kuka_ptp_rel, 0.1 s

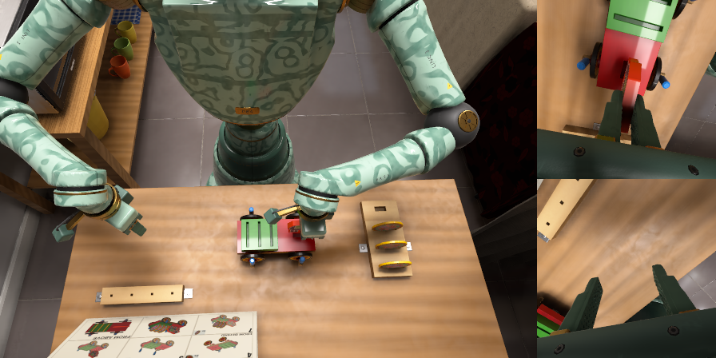R joints 54 53 -61 111 104 -114 120, 420 -266 169, 0 1 -100, -53 -85 -1, 60. L joints 66 35 -80 106 102 -111 17, 417 139 147, -2 2 -100, -100 -4 2, 11. Torso joints 380. Base. Camera 640 37 885, -42 2 -91, 1 100 1

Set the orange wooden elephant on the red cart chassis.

L: PTP_REL {A1 -0.35, A2 -0.05, A3 -0.04, A4 -0.19, A5 -0.50, A6 0.31, A7 -0.26}
L: GRIP(0.0)
